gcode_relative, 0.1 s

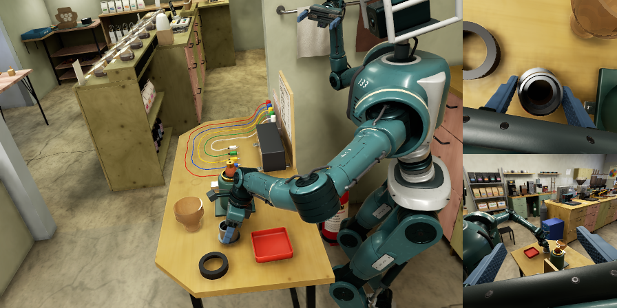R 306 -244 521, 19 98 -7, 96 -18 21, 110. L 477 351 36, 37 11 -92, 28 -96 0, 67. Base. Camera 87 1086 798, 36 -78 -51, -93 -35 -12

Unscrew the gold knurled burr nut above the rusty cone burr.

T2 G91 G1 X-0.4 Y-0.6 Z13.9 A0.5 B0.3 C-1.2 S67.1
